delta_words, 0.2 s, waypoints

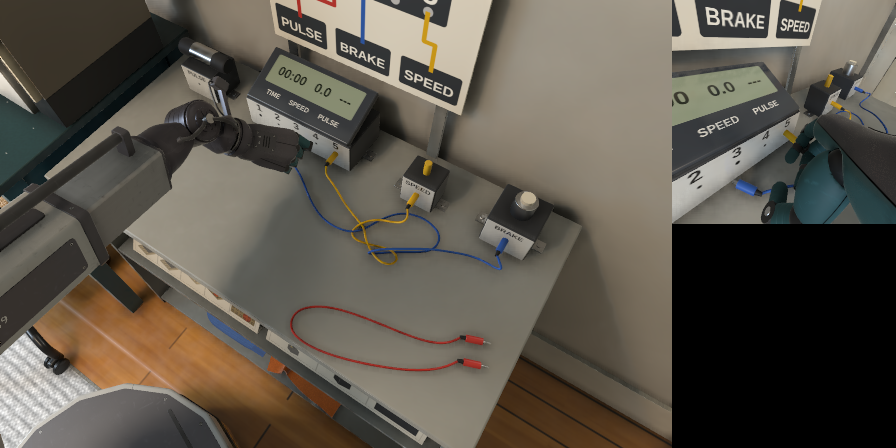R -121 763 617, 6 89 44, 99 0 -14, 9, tips 17 28 104, 18 68 105, 7 36 87, -9 31 78, -18 32 70. Base. Camera 827, -3 86 50, 100 3 0

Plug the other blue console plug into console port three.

R down 7 away 6 open 1t500500500i500500500m500500500r500501500l500501501 B500500500
